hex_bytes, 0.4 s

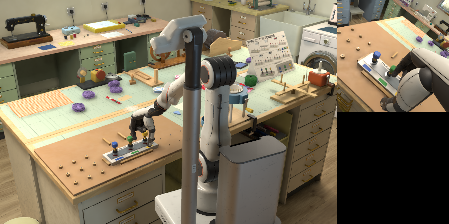R -124 934 1568, -8 99 -9, -79 -1 62, 45, tips 21 19 177, 20 109 178, 9 62 105, -14 57 94, -30 55 84. Base. Camera 1042, 0 45 89, 100 0 0

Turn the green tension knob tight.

8CF90481E800800800A7A80080080080F8067F8800800800800800800800800800800800800
